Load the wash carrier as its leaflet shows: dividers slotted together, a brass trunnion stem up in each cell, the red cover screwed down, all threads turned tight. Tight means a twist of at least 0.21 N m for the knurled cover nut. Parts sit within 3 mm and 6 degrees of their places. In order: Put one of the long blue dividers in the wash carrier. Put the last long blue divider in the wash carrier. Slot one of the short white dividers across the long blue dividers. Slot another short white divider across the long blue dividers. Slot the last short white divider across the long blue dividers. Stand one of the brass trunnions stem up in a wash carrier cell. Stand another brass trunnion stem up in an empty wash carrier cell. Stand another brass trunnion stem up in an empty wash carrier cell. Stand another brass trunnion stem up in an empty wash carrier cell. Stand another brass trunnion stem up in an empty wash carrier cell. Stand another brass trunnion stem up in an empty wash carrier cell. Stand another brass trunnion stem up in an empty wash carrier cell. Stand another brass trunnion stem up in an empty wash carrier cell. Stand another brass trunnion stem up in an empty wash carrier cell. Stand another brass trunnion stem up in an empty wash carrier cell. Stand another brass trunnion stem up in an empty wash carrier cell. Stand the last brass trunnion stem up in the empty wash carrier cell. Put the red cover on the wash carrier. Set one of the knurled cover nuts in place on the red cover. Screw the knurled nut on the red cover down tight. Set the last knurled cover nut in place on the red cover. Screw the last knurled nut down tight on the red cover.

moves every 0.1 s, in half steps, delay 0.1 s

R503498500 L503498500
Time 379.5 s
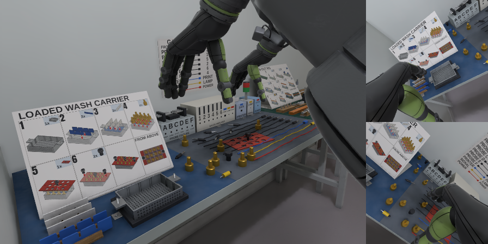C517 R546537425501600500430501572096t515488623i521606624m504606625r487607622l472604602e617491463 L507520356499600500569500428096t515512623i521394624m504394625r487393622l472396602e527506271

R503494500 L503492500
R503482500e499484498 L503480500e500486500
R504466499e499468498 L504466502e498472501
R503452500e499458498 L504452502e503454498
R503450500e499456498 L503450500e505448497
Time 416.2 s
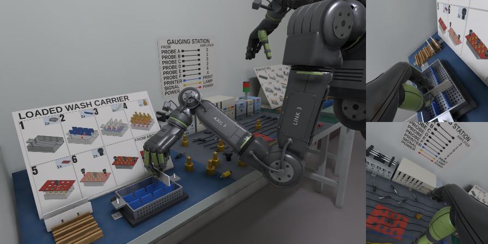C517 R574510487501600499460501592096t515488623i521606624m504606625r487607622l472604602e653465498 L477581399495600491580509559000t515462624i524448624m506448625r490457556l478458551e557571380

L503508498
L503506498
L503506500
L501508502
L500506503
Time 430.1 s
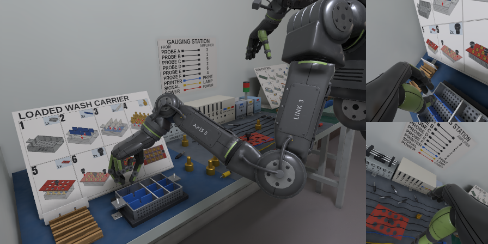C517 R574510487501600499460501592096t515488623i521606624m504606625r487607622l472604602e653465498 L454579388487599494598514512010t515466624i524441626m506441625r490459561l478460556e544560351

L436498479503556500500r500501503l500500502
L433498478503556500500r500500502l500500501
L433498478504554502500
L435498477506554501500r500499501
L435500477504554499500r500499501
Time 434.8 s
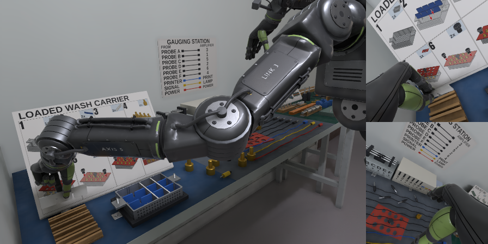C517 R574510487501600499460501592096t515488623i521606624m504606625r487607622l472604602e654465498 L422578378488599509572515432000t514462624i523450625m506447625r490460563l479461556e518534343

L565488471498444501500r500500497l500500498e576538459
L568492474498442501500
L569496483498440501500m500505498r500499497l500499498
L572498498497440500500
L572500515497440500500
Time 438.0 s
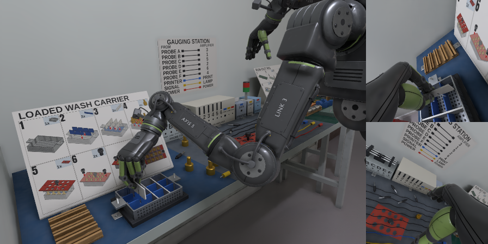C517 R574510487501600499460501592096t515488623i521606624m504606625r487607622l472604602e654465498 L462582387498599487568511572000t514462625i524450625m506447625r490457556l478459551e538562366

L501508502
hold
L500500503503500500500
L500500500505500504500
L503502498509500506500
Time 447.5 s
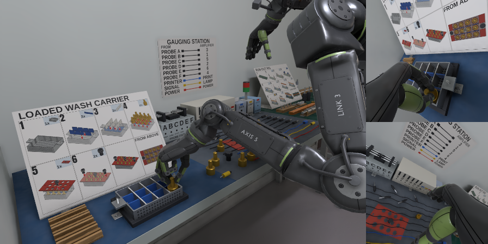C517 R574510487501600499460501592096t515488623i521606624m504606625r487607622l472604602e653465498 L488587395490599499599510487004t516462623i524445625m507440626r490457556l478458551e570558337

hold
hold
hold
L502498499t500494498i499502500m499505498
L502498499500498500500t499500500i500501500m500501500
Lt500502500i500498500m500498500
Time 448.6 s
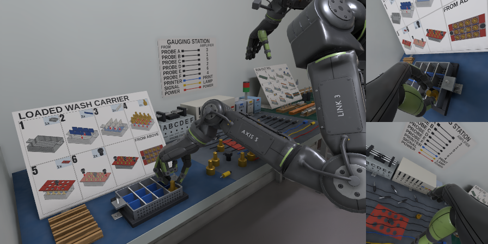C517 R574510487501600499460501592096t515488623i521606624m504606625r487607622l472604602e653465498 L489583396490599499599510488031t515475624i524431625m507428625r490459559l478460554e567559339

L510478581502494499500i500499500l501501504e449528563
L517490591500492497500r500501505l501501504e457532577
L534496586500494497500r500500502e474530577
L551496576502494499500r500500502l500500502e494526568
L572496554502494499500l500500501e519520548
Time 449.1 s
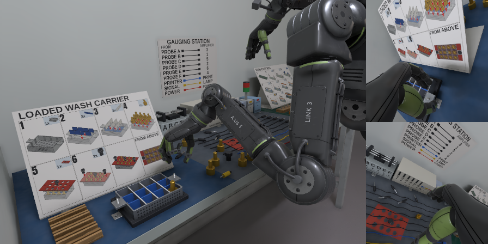C517 R574511487501600499460501592096t515488623i521606624m504606625r487607622l472604602e653465498 L494579418491600499599509494035t515478624i524429625m507428625r490460565l479461559e558567358

L587496534502494499500e536514531
L590498520500494497500e543510516
L580500512500494497500e541508510
L559506507
L540512504502498499500
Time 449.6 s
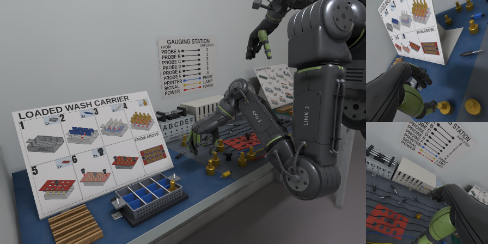C517 R574510487501600499460501592096t515488623i521606624m504606625r487607622l472604602e653465498 L514579426492600499600508499035t515478624i524429625m507428625r490459566l478461560e566570363

L520510501
hold
hold
hold
L500514497499500498500t500495500i500504500m500505500
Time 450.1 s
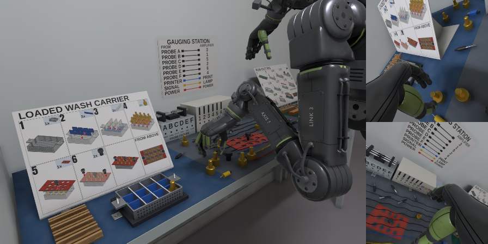C517 R574510487501600499460501592096t515488623i521606624m504606625r487607622l472604602e653465498 L519581426493600500600507500035t515478624i524429625m507428625r490459566l478461560e571570362

L498530497e489494478
L499534496t500495500i500504500m500505500e474490470
L500528497t500497499i500501500m500501500e472490474
L502514499t501488497i499505499m499505498r500500498l501500498e482494485
Lt500497499i500501500m500502499r500501500l501500500
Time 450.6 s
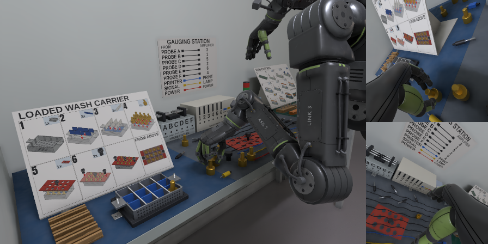C517 R574510487501600499460501592096t515488623i521606624m504606625r487607622l472604602e653465498 L518589426493600499600507500022t516470623i524433625m506434625r490459566l479461559e566568356

Lt500491498i499504499m500505499r500500498l500500498
Lt499506502i500499501m500498502r500500501l500500501
L502498499t499501502i500503501m500502502
Lt499501502m500503501
Lt500497501i500505500m500506500
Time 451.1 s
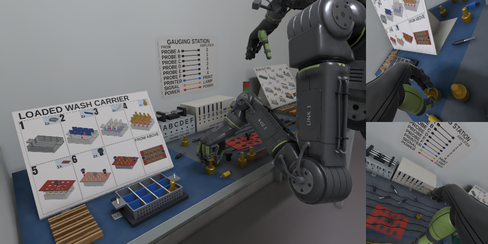C517 R574510487501600499460501592096t515488623i521606624m504606625r487607622l472604602e653465498 L518589426493600499600507500016t515468625i523437626m506437626r490460566l479461559e566568356

Lt500495500i500506500m500506500
Lt500498499i500501499m500501499
Lt501495498i500502499m500502498r500500499l500500499
Lt501490496i499503498m500504497r500500497l501500497
Lt500494498i500502499m500504498
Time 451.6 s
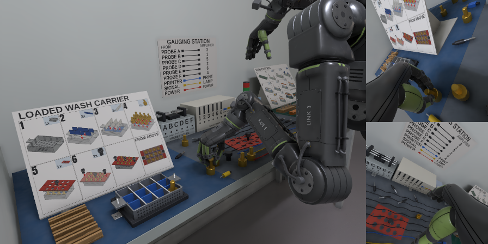C517 R574510487501600499460501592096t515488623i521606624m504606625r487607622l472604602e653465498 L518589426494600499600506500008t516463624i523441625m507440625r490460565l479461558e566568356

L502494499r500500497
L502476499t500494498i500503499m499505498r500500497l501499497
L499454498t500492497
L488438496500502500500i499503499r500500497
L468430493500504500500t500491497i499503499m500506497r500499497l500500498
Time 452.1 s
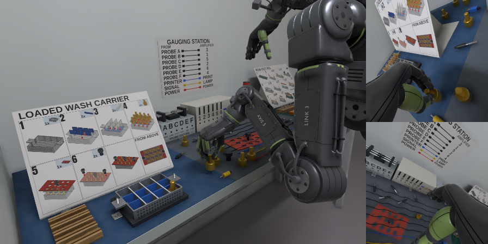C517 R574510487501600499460501592096t515488623i521606624m504606625r487607622l472604602e653465498 L517581426494600499600506500006t516462623i524442624m506440625r490460560l479460554e563568359

L442442487498506501500t500490497i499504499m500507497l500500498e443492516
L420460483498506501500t500489497i499505499m500508497r500499497e441486500
L408480474500506500500t500488496l500499498e454484486
L409490464501506502500t500487495i499506498r500499498e467482474
L422496448501504502500m500509496e483480458
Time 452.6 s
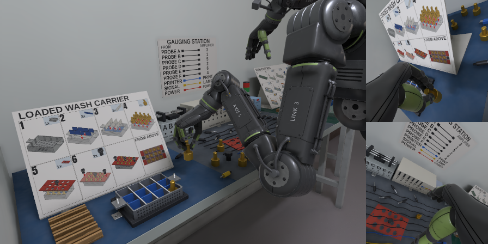C517 R574511487501600499460501592096t515488623i521606624m504606625r487607622l472604602e653465498 L495572420494600499600506494005t515462623i523443625m506441625r490459557l479459551e550565358

L436496430501504502500r500499499l500499499
L454496415500506503500
L468498405500506503500
L479502407500504500500
L486506417500504500500
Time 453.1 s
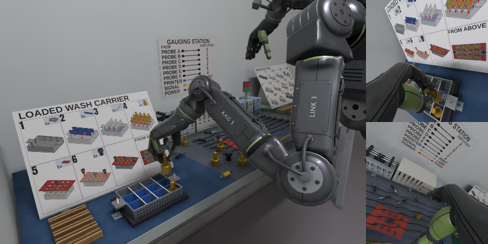C517 R574510487501600499460501592096t515488623i521606624m504606625r487607622l472604602e654465498 L483572397494600500599506489005t515462623i523443624m507441625r490458556l478458551e556559341

L491518443
L494526467500502503500
L500518486
hold
hold
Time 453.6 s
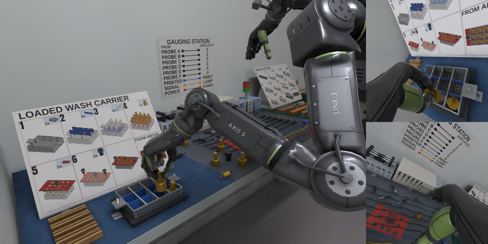C517 R574510487501600499460501592096t515488623i521606624m504606625r487607622l472604602e654465498 L481577388493600500599507487005t515462623i523443624m507441625r490458556l478458551e563557337

hold
L504500502502500503500
L504506502505500507500
L506514501
L504520499
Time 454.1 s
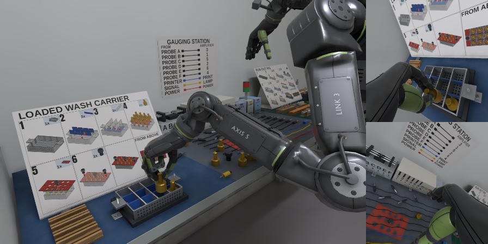C517 R574510487501600499460501592096t515488623i521606624m504606625r487607622l472604602e653465498 L481579389490599502599510488005t515462623i523443624m507441625r490458556l478458551e566558337

L502524499
L502526499
L502526499
L503522500
L503512500
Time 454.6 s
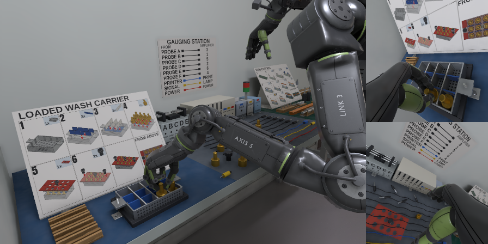C517 R574510487501600499460501592096t515488623i521606624m504606625r487607622l472604602e653465498 L481587389490600502599510488005t515462623i523443624m507441625r490458556l478458551e570559338

hold
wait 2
Lt500494498i499503499m500505498
L502496499500498500500t500500501i500501500m500501500
Lt500502500i500498500m500498500
L503494500t500504500i500495500m500496500
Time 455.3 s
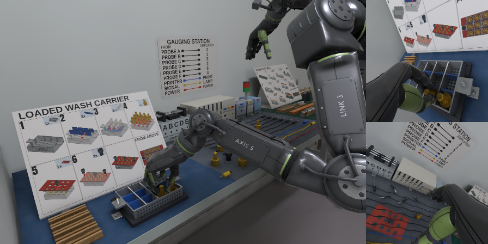C517 R574510487501600499460501592096t515488623i521606624m504606625r487607622l472604602e653465498 L481588389490600502599510488007t515464624i523443625m507440626r490458556l478458551e570559339

L503478500t500511499i501488500m500489499r500501502l500501501
L503456500t500513500i500485500m500487499r500502506l500502505
L505442511500502500500i500491501m500492500r500501505l500501504e467492491
L508438529t500505501r500501503l501502504e454496501
L512454558500502500500m500501501r500500502l501501504
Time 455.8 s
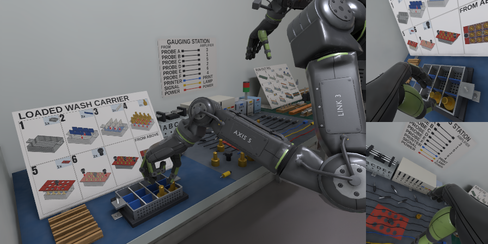C517 R574510487501600499460501592096t515488623i521606624m504606625r487607622l472604602e653465498 L482578391490599502599510488034t515477624i524428625m507427625r490459561l478460555e563558338

L517474586500504500500r500500502l501501504
L519490599499504498500r500500502l500499503
L520496601499504498500r500500502l500500502
L520498598499504498500r500500502l500500501
L519498597502504499500r500500502
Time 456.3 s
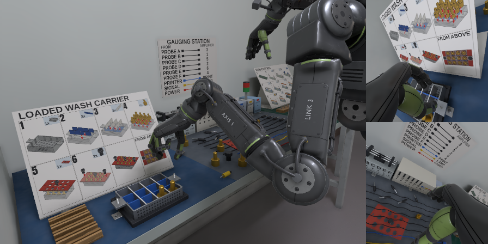C517 R574510487501600499460501592096t515488623i521606624m504606625r487607622l472604602e653465498 L485573415491600502598509485034t515478625i524429625m507428626r490460564l479461559e550564355

L520496598502504499500r500500502e463510575
L520496598499504498500
L519496597500504500500
L520498598500504500500
L520498598500504500500
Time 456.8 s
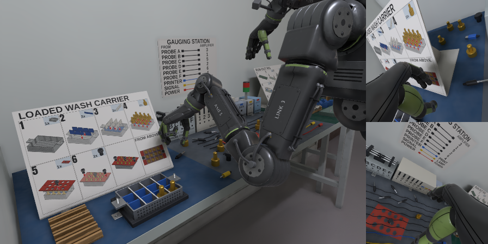C517 R574510487501600499460501592096t515488623i521606624m504606625r487607622l472604602e653465498 L490573442492600501598508481034t515478625i524429625m507428626r490460566l479461559e542566377

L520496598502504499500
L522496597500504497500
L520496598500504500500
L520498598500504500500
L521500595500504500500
